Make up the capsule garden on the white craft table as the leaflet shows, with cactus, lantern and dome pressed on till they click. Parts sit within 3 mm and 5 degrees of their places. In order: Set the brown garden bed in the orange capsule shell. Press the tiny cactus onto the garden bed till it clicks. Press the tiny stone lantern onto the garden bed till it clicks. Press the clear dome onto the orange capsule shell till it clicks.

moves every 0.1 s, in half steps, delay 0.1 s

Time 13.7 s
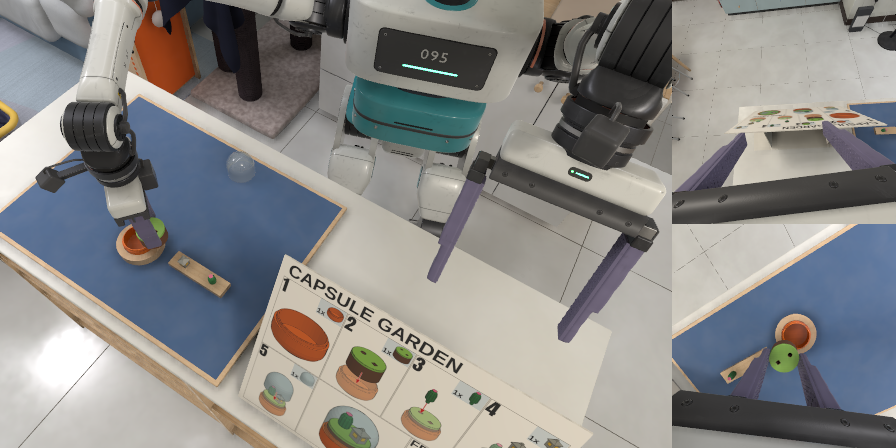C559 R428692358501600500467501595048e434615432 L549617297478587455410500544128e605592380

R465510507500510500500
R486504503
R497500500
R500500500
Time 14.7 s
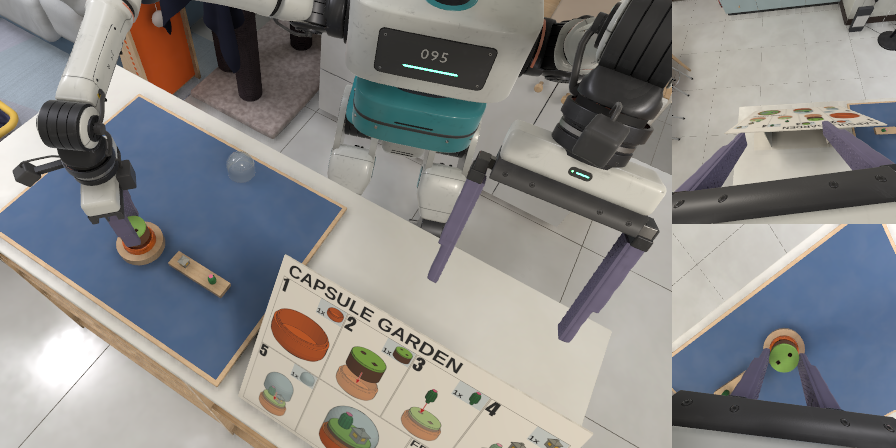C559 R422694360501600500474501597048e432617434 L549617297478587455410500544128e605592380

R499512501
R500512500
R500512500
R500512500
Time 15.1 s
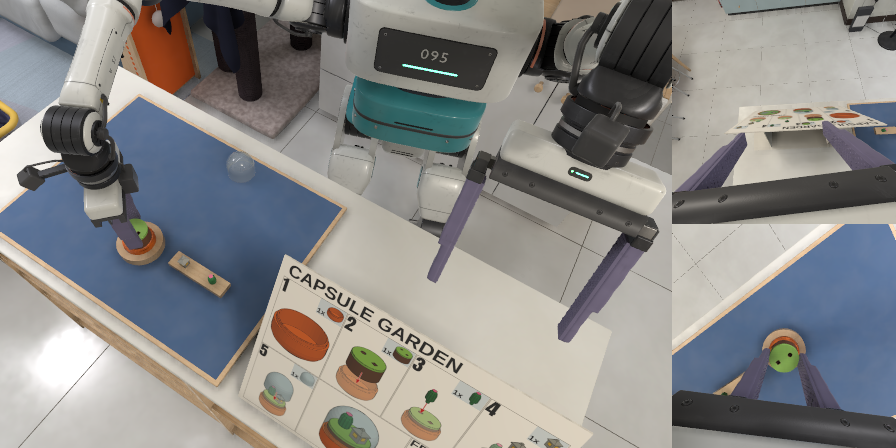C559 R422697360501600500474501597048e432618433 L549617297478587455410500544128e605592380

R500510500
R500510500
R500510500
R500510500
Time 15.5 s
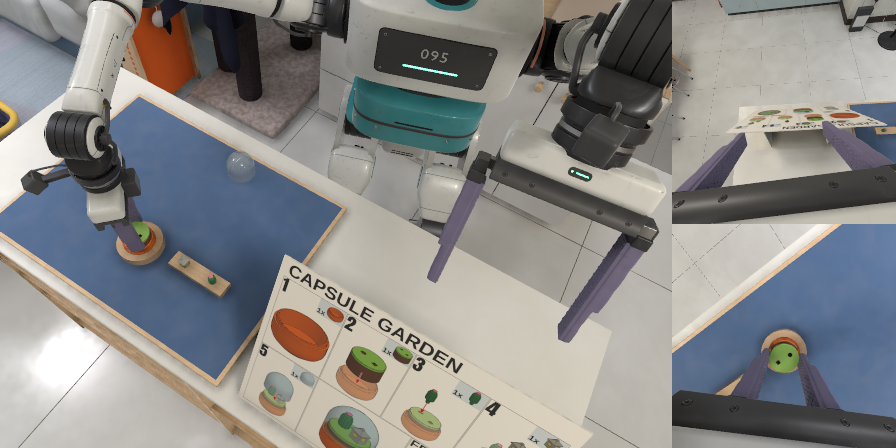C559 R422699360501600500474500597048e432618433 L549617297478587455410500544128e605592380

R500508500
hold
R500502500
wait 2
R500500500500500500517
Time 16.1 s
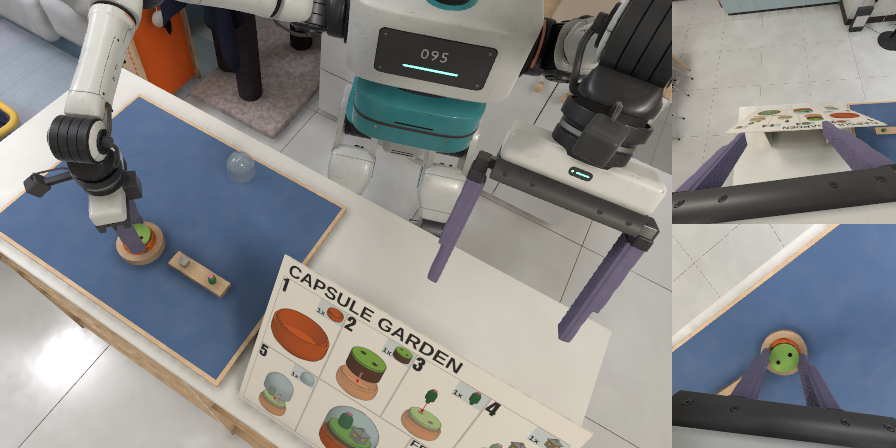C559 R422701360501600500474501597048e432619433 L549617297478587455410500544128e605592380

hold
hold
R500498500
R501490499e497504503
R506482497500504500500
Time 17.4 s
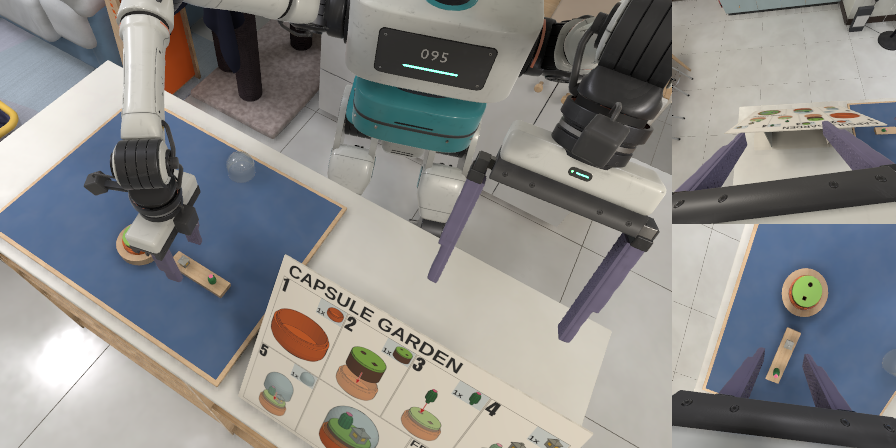C559 R449695345500600500535500594065e443611419 L549617297478587455410500544128e605592380

R542508474499530499500e513510476
R520508489499514499500e506506489
R506504497e500502497
Re499500501
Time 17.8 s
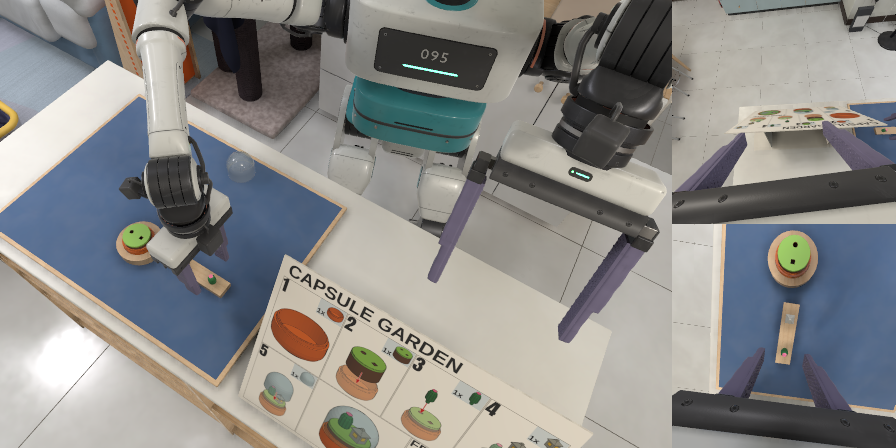C559 R457697340500600500553500585065e447612413 L549617297478587455410500544128e605592380

hold
hold
R500510500500500500469
R500520500
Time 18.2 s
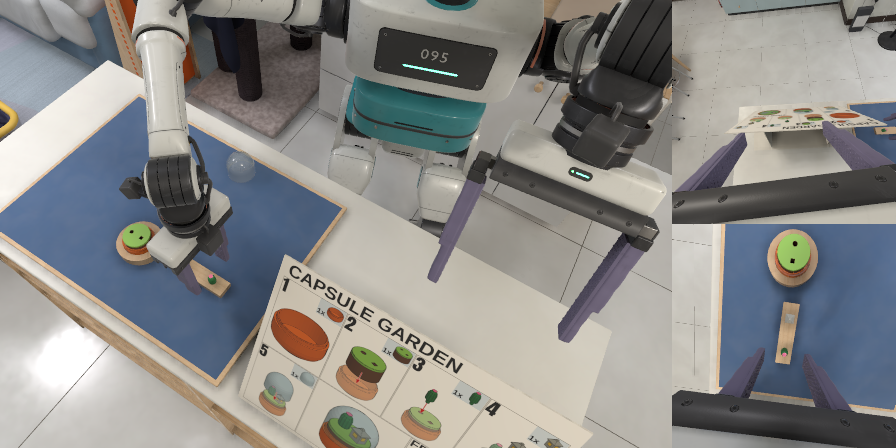C559 R457697340501600499553500585065e447612413 L549617297478587455410500544128e605592380

R501528501
R501530501
R501526501
R501518501
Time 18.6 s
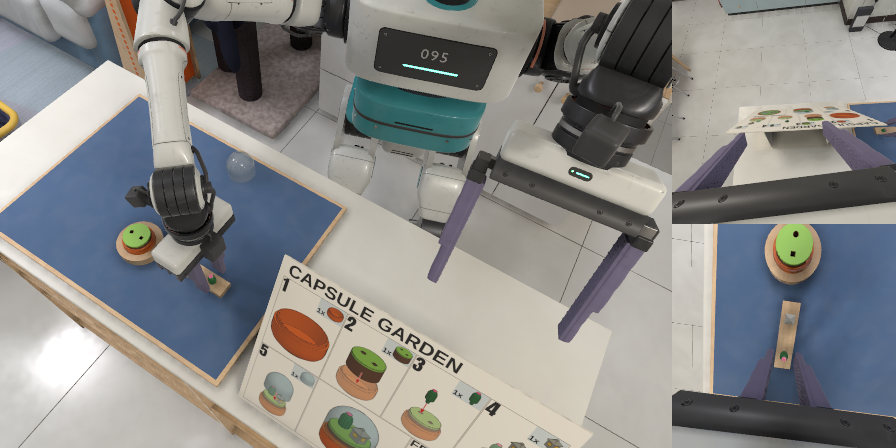C559 R457703340500600500553500585034e447614412 L549617297478587455410500544128e605592380

R501508499
hold
R500500500
hold
R500500500500500500466
hold
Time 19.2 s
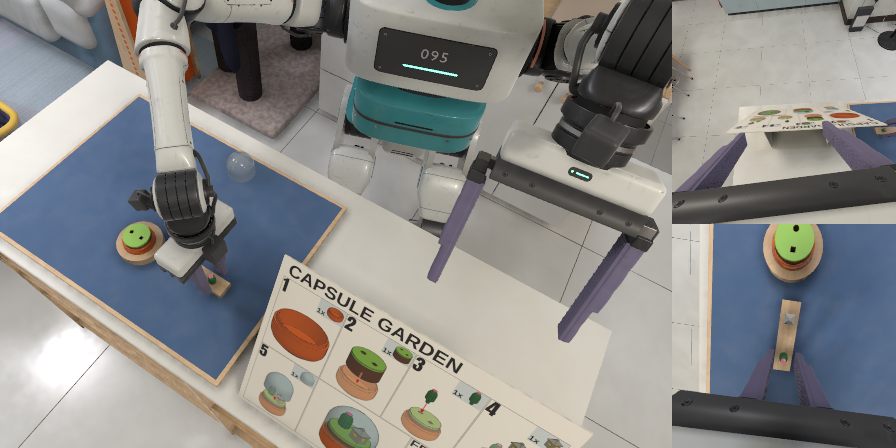C559 R458704340500600499553500585034e447615412 L549617297478587455410500544128e605592380

hold
hold
hold
hold
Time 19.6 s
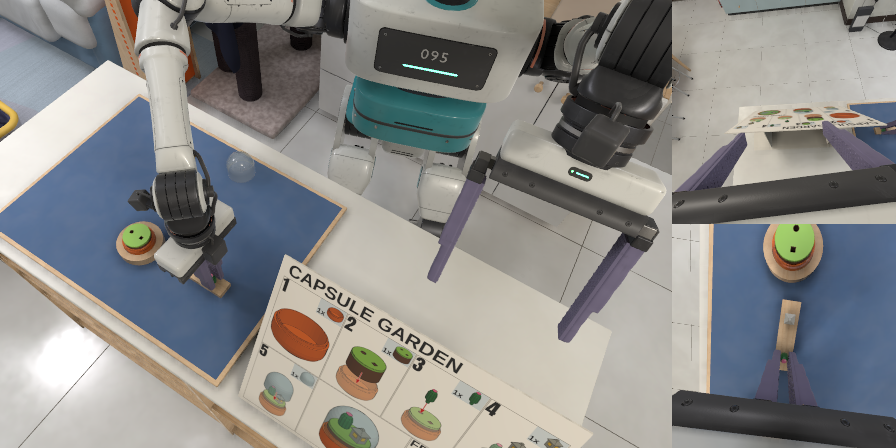C559 R458704340501600499553500585013e447615412 L549617297478587455410500544128e605592380

R500498500
R500490500
R499480501
R490468504
R480458511
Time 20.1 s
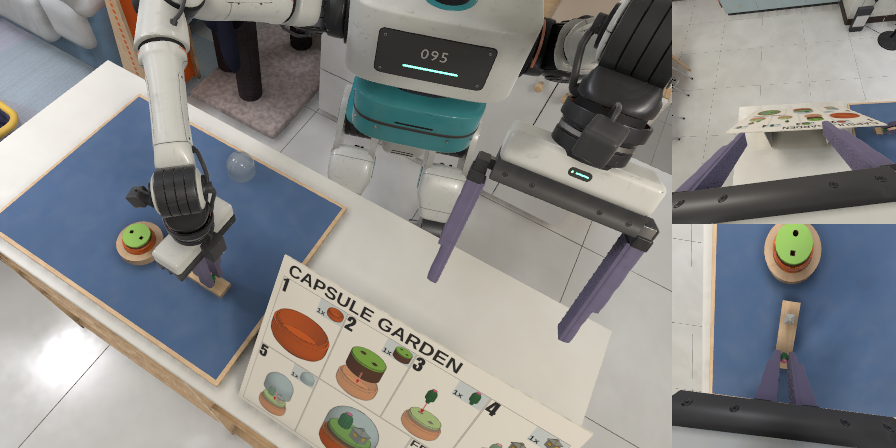C559 R457701341500600499553500585013e447614412 L549617297478587455410500544128e605592380

R456462524
R434470536
R420480544e461506551
R413488549
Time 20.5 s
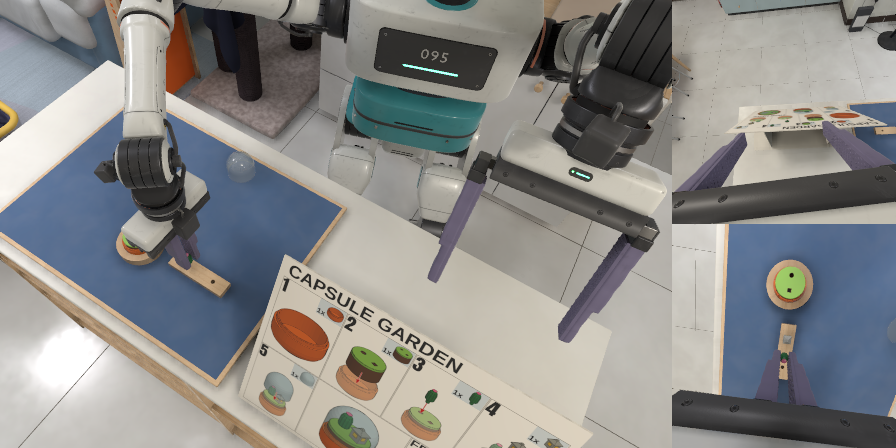C559 R446694347501600499553500585013e443611419 L549617297478587455410500545128e605592380

R411492550
R411494550
R421500543
R438504534
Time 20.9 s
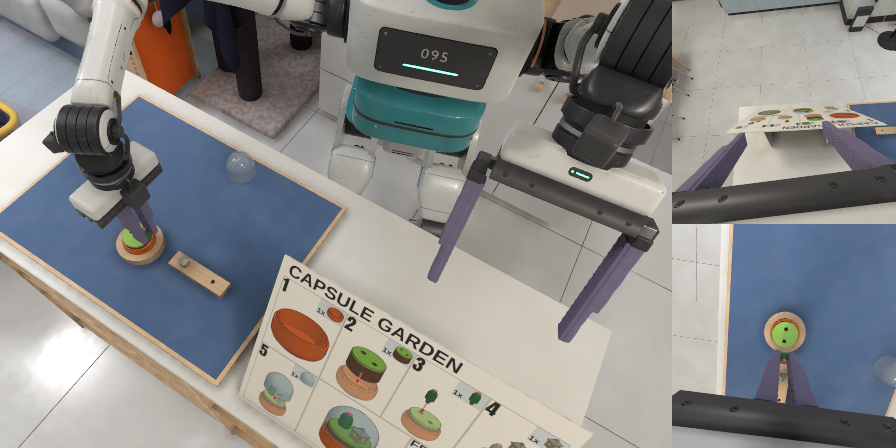C559 R426692357501600499553500585013e435614431 L549617297478587455410500544128e605591380

R462506521
R483506509
R494504503
hold
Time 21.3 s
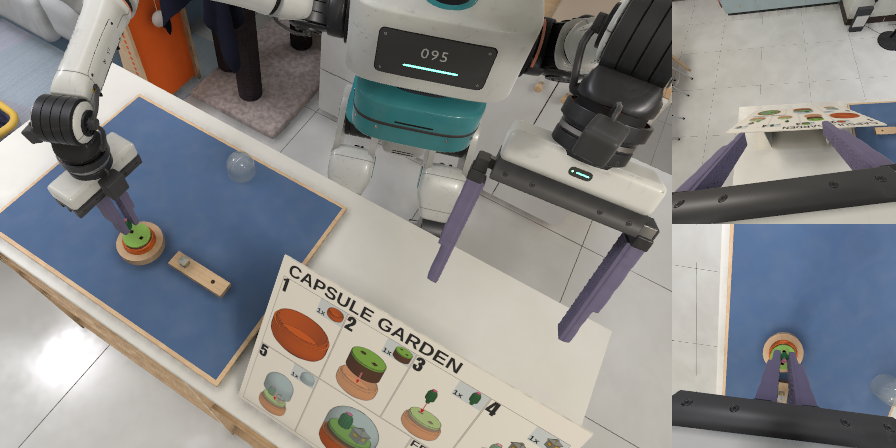C559 R419693361501600499553500585013e432616435 L549617297478587455410500544128e605591380

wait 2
R501502499
R501506499
R501510499
R500510500
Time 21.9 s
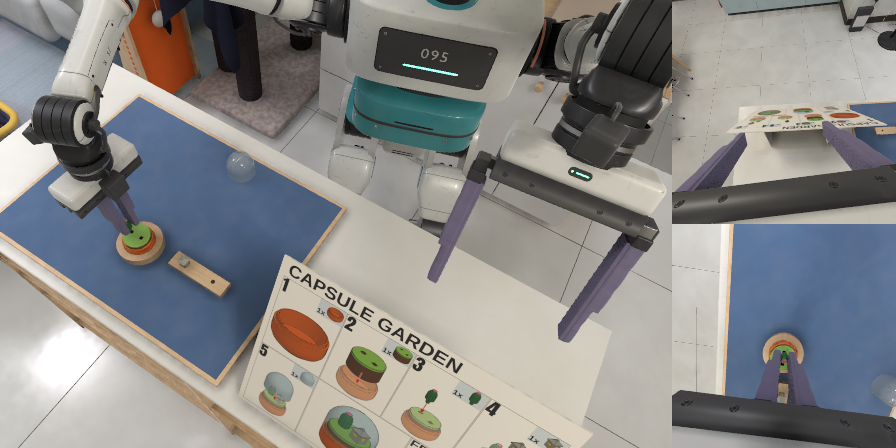C559 R419694361500600499553500585013e432616435 L549617297478587455410500544128e605591380

R500510500
R500512500
R500512500
R500510500
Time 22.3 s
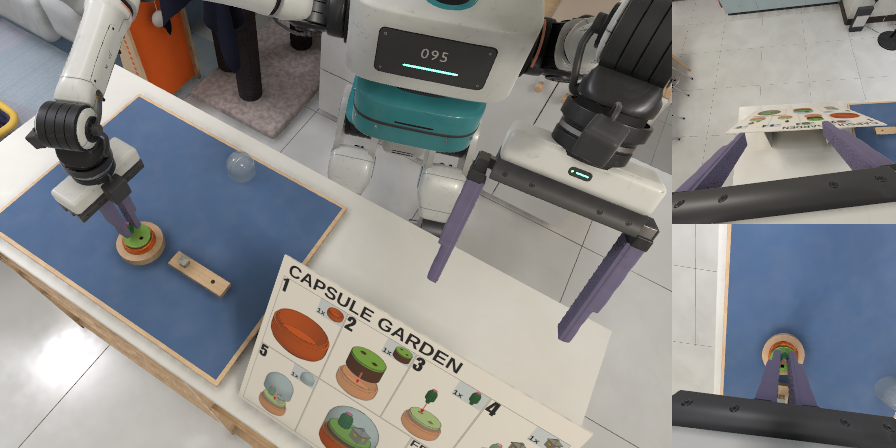C559 R419696361500600499553500585013e432617434 L549617297478587455410500544128e605591380

R500510500
R500512500
R500516500
R501520501
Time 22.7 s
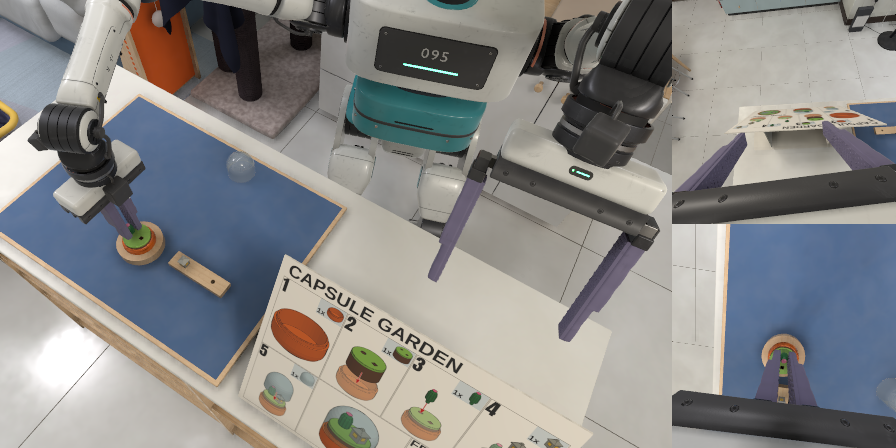C559 R419697361500600499553501585013e432617434 L549617297478587455410500544128e605591380

R501524501
R499502499500500500500
R500502500
hold
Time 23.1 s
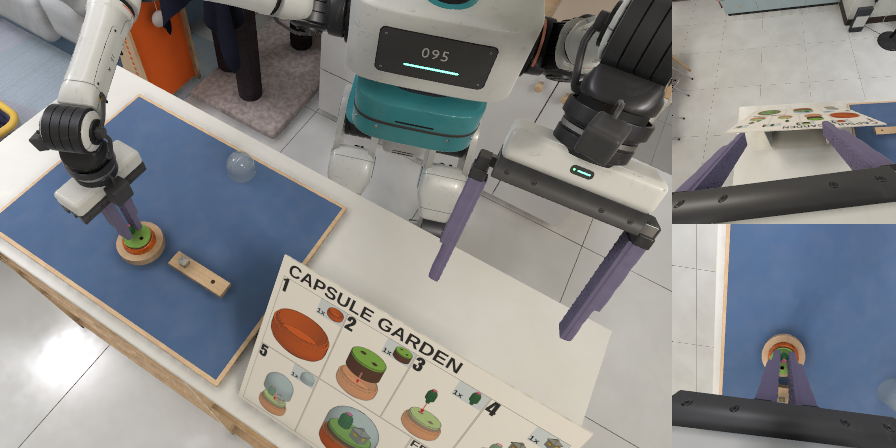C559 R419697361500600499553501585013e432617434 L549617297478587455410500544128e605591380

hold
hold
hold
R501502501501500499521
hold
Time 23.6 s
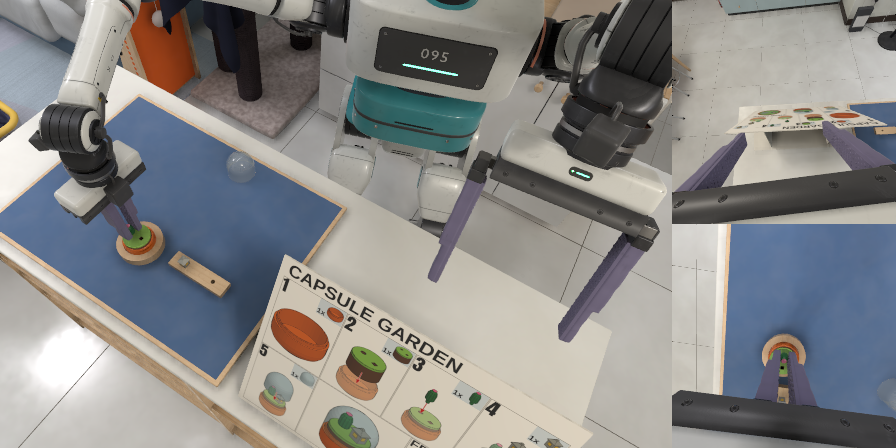C559 R419698361500600499553501585013e432617435 L549617297478587455410500544128e605591380

hold
R500498500
R500490500
R500482500
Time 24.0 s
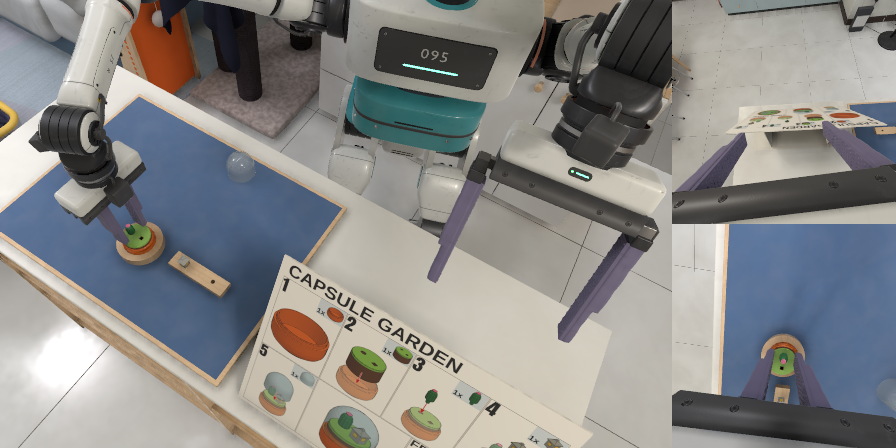C559 R420698361500600499553500585034e432617434 L549617297478587455410500544128e605591380

R506472497
R517466491
R537472480
R559486468
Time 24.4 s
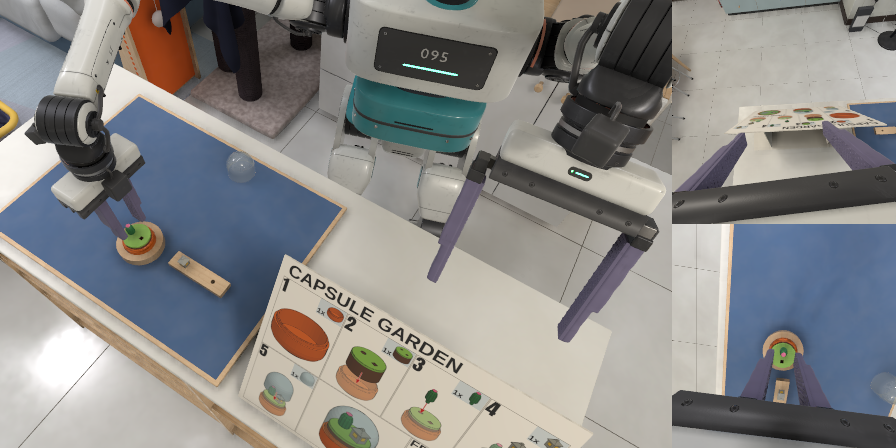C559 R421692360500600499553501585034e433615434 L549617297478587455410500544128e605591380

R575504461
R578516458
R566526464
R549530473
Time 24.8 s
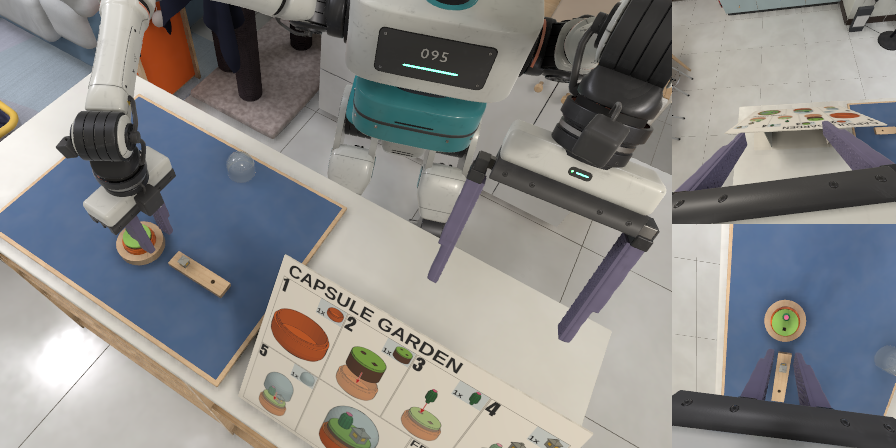C559 R436692352500600500553500585034e438611427 L549617297478587455410500544128e605591380

R530524487
R513514496
R503506497
hold
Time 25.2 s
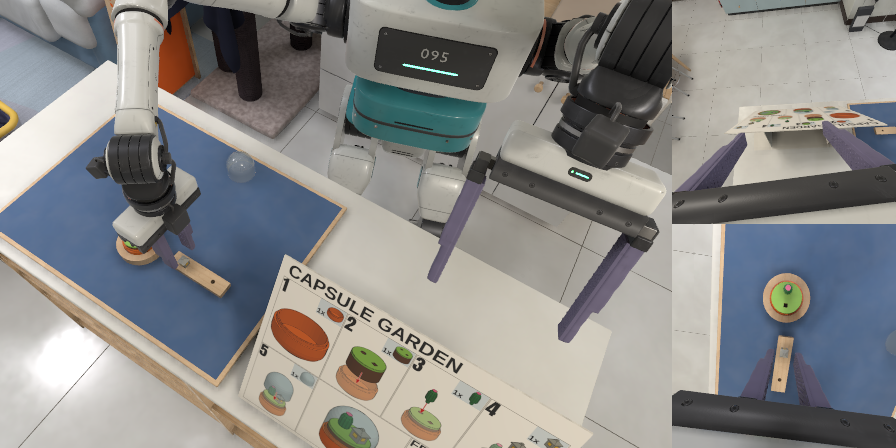C559 R444697349500600500553500585034e441612422 L549617297478587455410500544128e605591380

hold
hold
R500510500
R501520501
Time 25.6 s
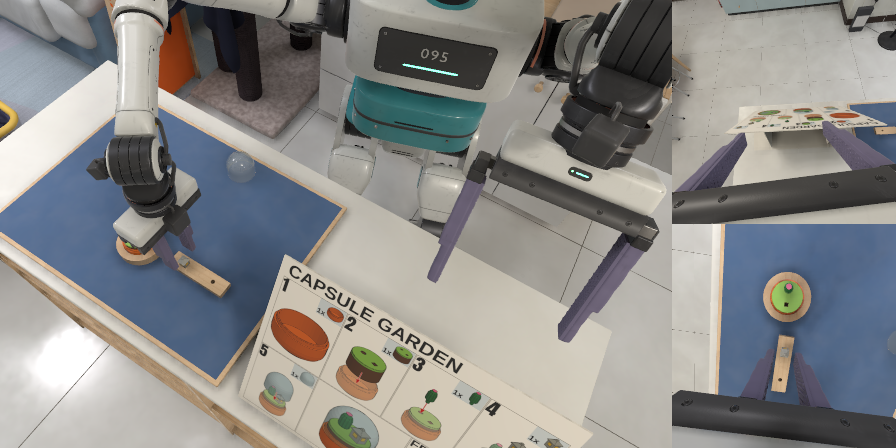C559 R444697348500600499553500585034e441612422 L549617297478587455410500544128e605591380

R501528501
R501528501
R501524501
R500518500e494512497
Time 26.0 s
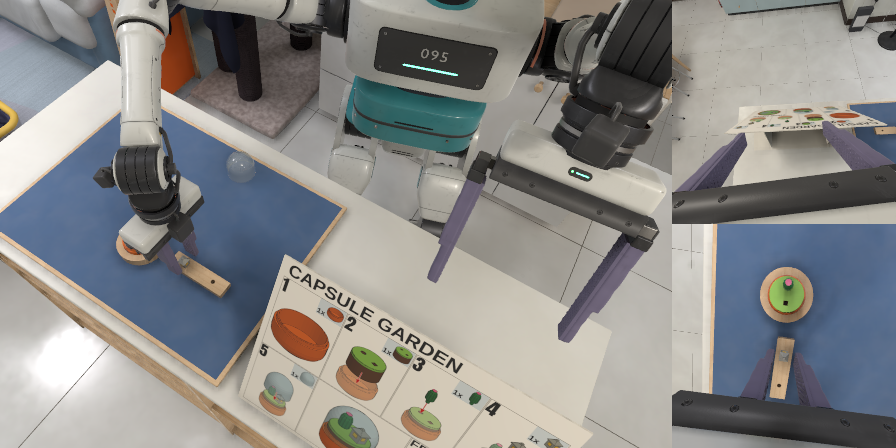C559 R444703349500600500553500585034e440613421 L549617297478587455410500544128e605591380

R500510500
hold
hold
hold
R500500500500500500466
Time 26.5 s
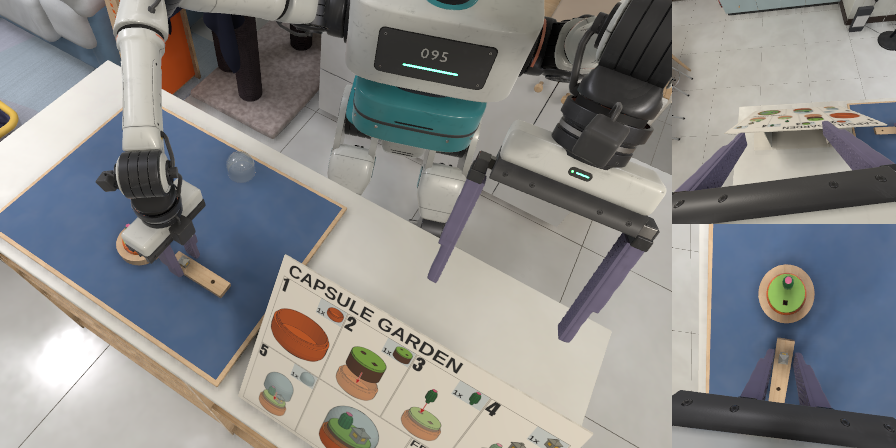C559 R444705349500600499553500585034e439615421 L549617297478587455410500544128e605591380

hold
hold
hold
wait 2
R500494500
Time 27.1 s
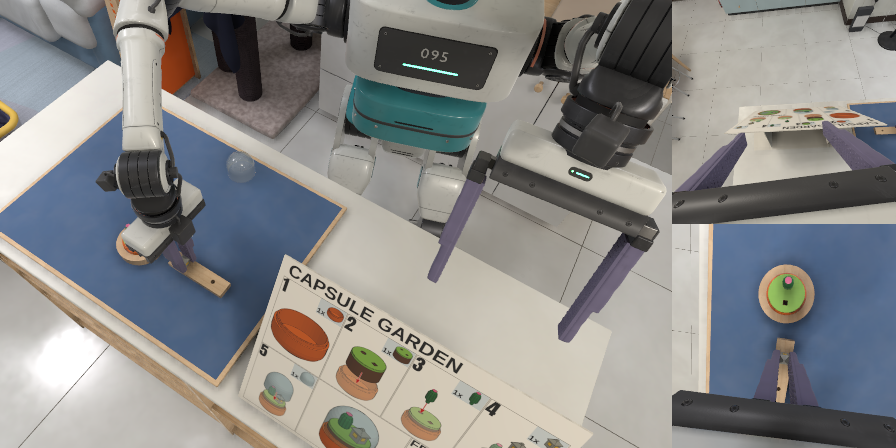C559 R444705349500600499553500585014e439615421 L549617297478587455410500544128e605591380

R500486500
R496472501
R490458504
R473450513
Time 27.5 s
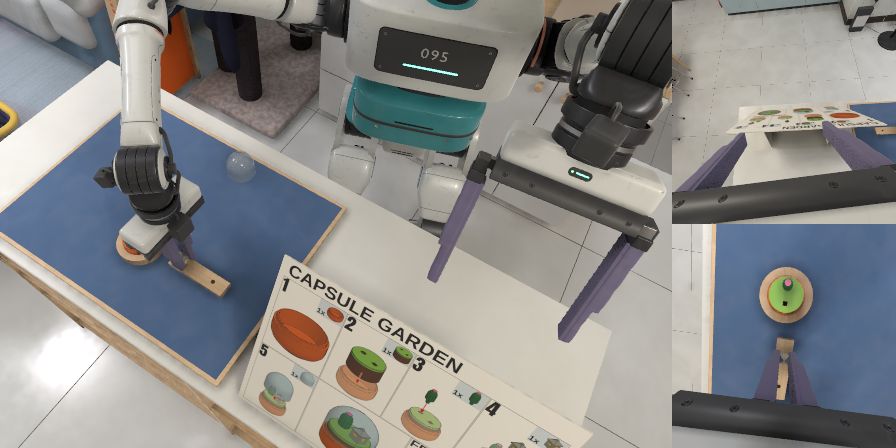C559 R444702349500600499553501585014e440614422 L549617297478587455410500544128e605591380

R451448524
R435458532
R430474534
R441494529
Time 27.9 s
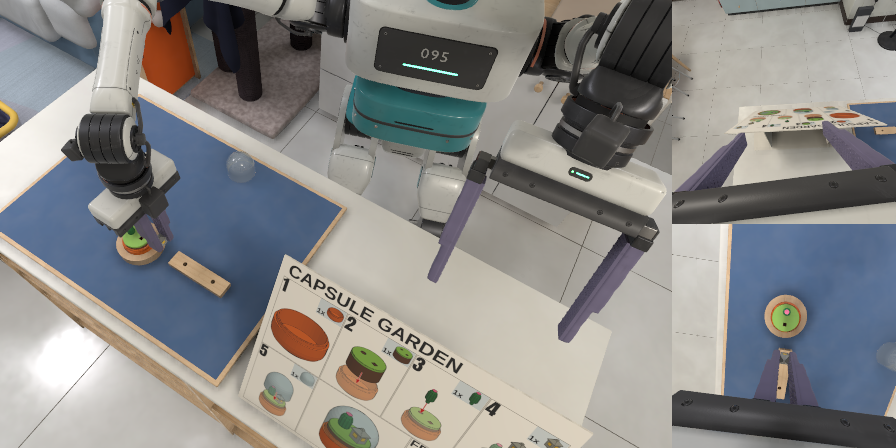C559 R434691354501600499553501585014e437612428 L549617297478587455410500544128e605591380

R462516519
R479524510
R492520503
R500512500
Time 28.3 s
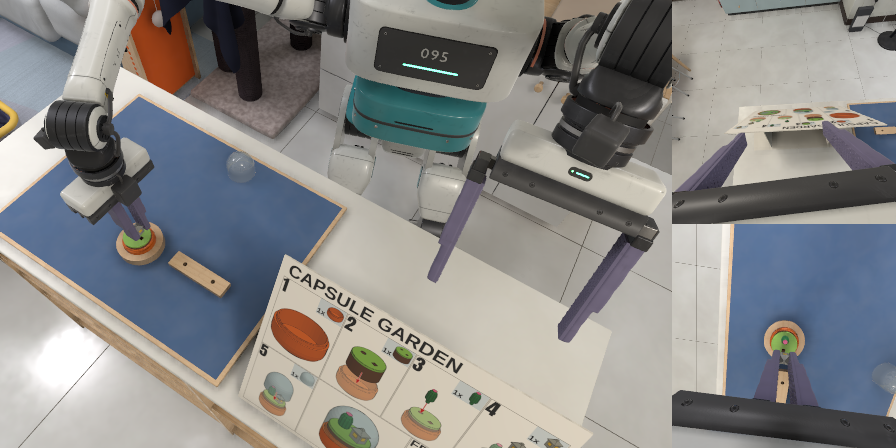C559 R425693358500600499553500585014e434614432 L549617297478587455410500544128e605591380

hold
R500500500
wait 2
R500502500
R499506499
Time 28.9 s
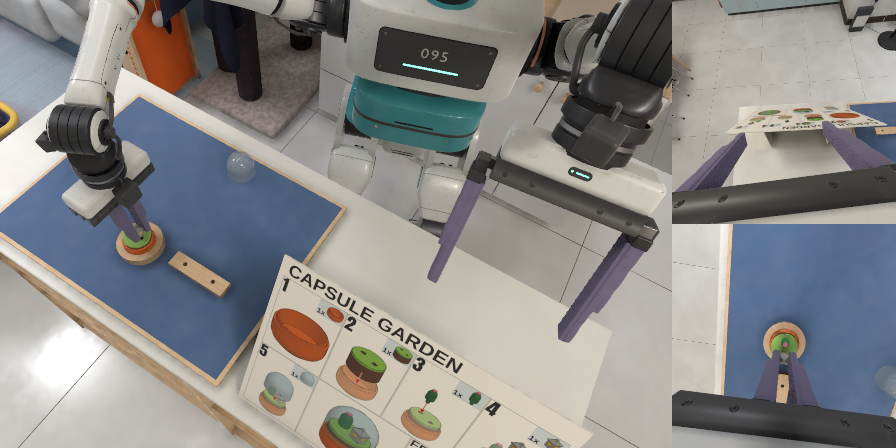C559 R424694358500600499553500585014e434614432 L549617297478587455410500544128e605591380

R499510499
R499510499
R500510500
R500510500
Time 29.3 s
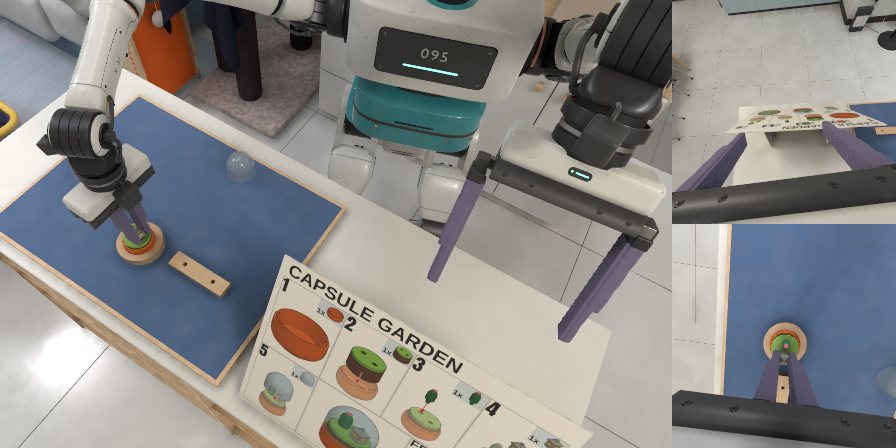C559 R424696358500600499553500585014e434615432 L549617297478587455410500544128e605591380

R500512500
R500512500
R500512500
R500516500
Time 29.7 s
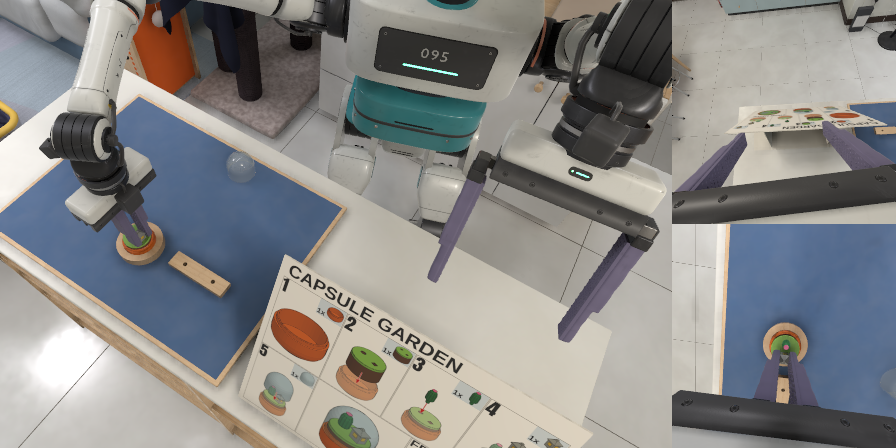C559 R424698358500600499553501585014e434615431 L549617297478587455410500544128e605591380

R500520503
R500524503
R500528503
R499502499500500500500
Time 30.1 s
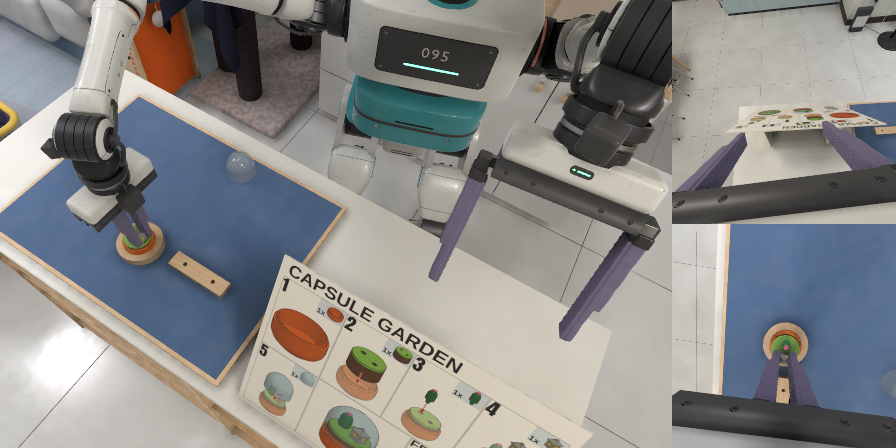C559 R424698358500600499553501585014e434615431 L549616297478587455410500544128e605591380

R499502501501500499500
hold
hold
hold
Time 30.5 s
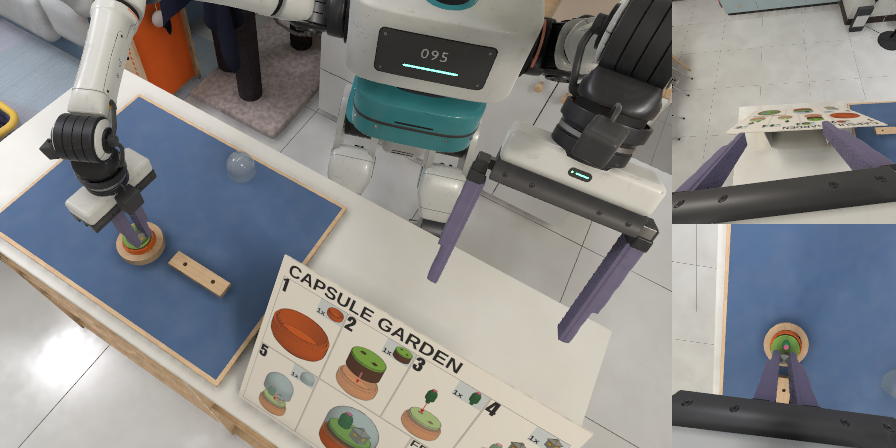C559 R424698357500600499553501585014e434615431 L549617297478587455410500544128e605591380

hold
R500502503501500499540
R500502503501500499540
R500502503500500500540
R501500501500500500540
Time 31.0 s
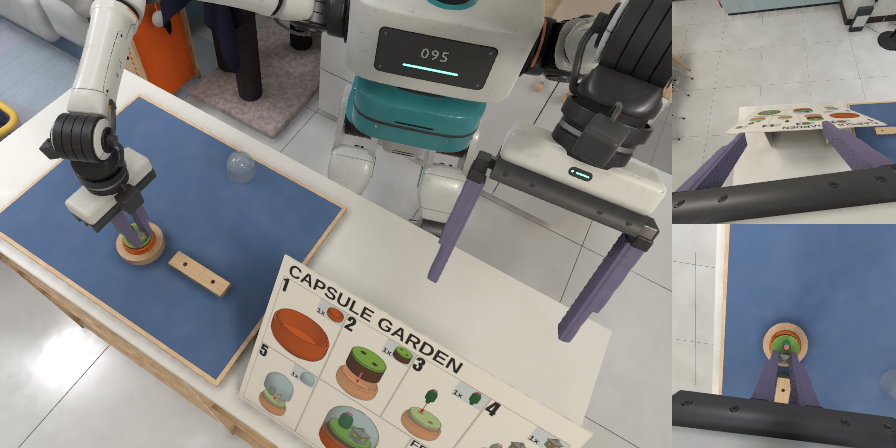C559 R424698358500600499553501585029e434615431 L549617297478587455410500544128e605591380

R500488500500500500540
R501478501
R509468508
R520464522
